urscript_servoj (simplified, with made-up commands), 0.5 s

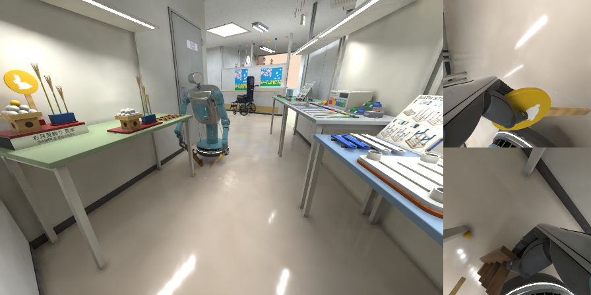R joints 28 22 -39 81 37 -69 101, 398 -120 301, -27 76 -60, 12 -59 -80, 7, tips 14 32 124, 20 53 125, 4 55 125. L joints 13 13 19 63 19 -88 80, 244 348 252, -20 -75 -63, 53 -63 57, 3, tips 17 -34 124, 25 -51 125, 4 -54 125. Torso joints 20. Base. Camera 1714 1337 1036, -77 -53 -37, -56 83 -1
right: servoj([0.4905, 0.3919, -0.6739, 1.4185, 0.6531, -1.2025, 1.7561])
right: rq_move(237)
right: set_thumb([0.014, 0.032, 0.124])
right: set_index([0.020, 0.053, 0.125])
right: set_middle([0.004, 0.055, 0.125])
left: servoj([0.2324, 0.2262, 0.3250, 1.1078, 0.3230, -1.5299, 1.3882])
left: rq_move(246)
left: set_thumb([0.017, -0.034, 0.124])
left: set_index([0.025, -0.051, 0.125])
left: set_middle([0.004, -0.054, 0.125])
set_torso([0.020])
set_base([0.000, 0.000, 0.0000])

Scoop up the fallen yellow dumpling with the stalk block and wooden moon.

right: servoj([0.5017, 0.3901, -0.6775, 1.4078, 0.6667, -1.2095, 1.7361])
right: rq_move(255)
right: set_thumb([0.020, 0.066, 0.109])
right: set_index([0.020, 0.035, 0.117])
right: set_middle([0.005, 0.047, 0.122])
left: servoj([0.2366, 0.2285, 0.3339, 1.0891, 0.3313, -1.5284, 1.3879])
left: rq_move(255)
left: set_thumb([0.020, -0.061, 0.113])
left: set_index([0.019, -0.036, 0.118])
left: set_middle([0.004, -0.045, 0.121])
set_base([0.000, 0.000, 0.0003])
